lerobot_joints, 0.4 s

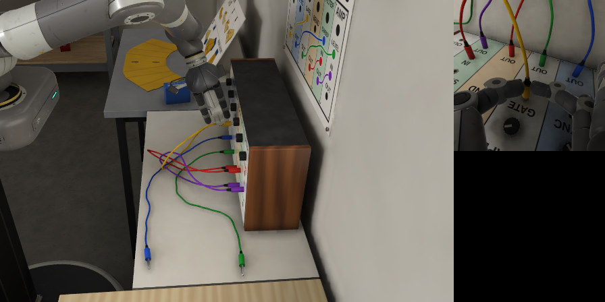R joints 16 64 65 111 -122 91 -32, 586 197 147, 37 -29 -88, -9 94 -34, 7, tips 0 -19 159, 30 105 172, 0 11 161, -30 95 176. Torso joints 841. Camera 563 -949 835, 3 82 -57, 100 -2 3
{"j1.pos": 15.7, "j2.pos": 63.6, "j3.pos": 64.9, "j4.pos": 111.0, "j5.pos": -122.1, "j6.pos": 90.6, "j7.pos": -32.2, "grip.pos": 4, "thumb_x.pos": 0.0, "thumb_y.pos": -19.0, "thumb_z.pos": 159.3, "index_x.pos": 30.3, "index_y.pos": 104.7, "index_z.pos": 172.3, "middle_x.pos": 0.0, "middle_y.pos": 10.8, "middle_z.pos": 161.3, "ring_x.pos": -30.3, "ring_y.pos": 95.1, "ring_z.pos": 176.4, "t1.pos": 840.7}

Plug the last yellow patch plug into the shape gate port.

{"j1.pos": 16.8, "j2.pos": 63.9, "j3.pos": 65.1, "j4.pos": 114.0, "j5.pos": -124.7, "j6.pos": 90.5, "j7.pos": -30.5, "grip.pos": 10, "thumb_x.pos": 0.0, "thumb_y.pos": -19.8, "thumb_z.pos": 158.3, "index_x.pos": 30.3, "index_y.pos": 115.9, "index_z.pos": 164.3, "middle_x.pos": 0.0, "middle_y.pos": 18.0, "middle_z.pos": 160.2, "ring_x.pos": -30.3, "ring_y.pos": 115.3, "ring_z.pos": 164.6, "t1.pos": 841.1}
